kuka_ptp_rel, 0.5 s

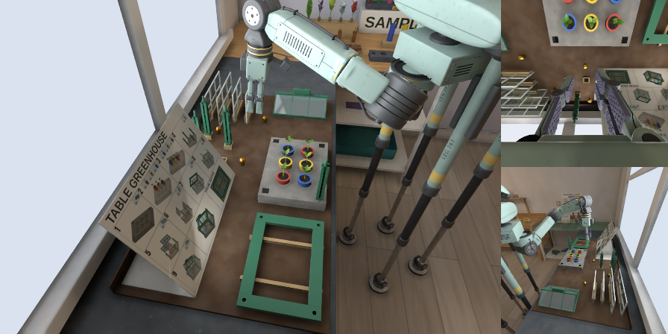R joints -45 116 68 96 -118 -104 -30, 680 -84 261, 5 -3 -100, 50 86 0, 36. Torso joints 619. Base. Camera 939 649 750, -22 -69 -69, -94 33 -2

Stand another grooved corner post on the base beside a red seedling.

PTP_REL {A1 20.96, A2 0.25, A3 10.52, A4 -17.49, A5 3.24, A6 -0.62, A7 -0.38}
SET_torso({t1 -1.7})
